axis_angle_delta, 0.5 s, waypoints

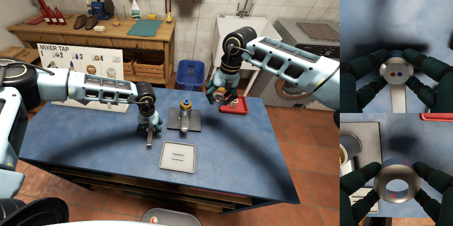R 550 -117 1032, 0 0 -100, 5 -100 0, 36, tips 19 -25 130, 19 27 131, -19 27 131, -19 -26 130. L 454 151 886, 0 1 -100, 8 -100 -1, 15, tips 20 15 128, 19 -16 129, -19 -17 130, -19 18 130. Base. Head 9 51. Camera 130 11 1433, 62 10 -78, 16 -99 0

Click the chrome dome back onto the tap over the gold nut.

right position: 1.0 11.6 0.0; rotation: -0.31 0.91 0.29 0.1; gripper: 2.1; thumb: -0.1 2.9 -1.3; index: 0.0 -4.5 -2.5; middle: 0.0 -4.5 -2.5; ring: 0.0 4.3 -2.5
left position: -0.3 1.2 11.8; rotation: -0.39 0.51 -0.77 0.6; gripper: 0.0; thumb: -0.2 -2.3 -1.2; index: 0.0 3.9 -2.7; middle: 0.0 4.0 -2.8; ring: 0.0 -4.0 -2.8
base: 0.0 0.0 0.0
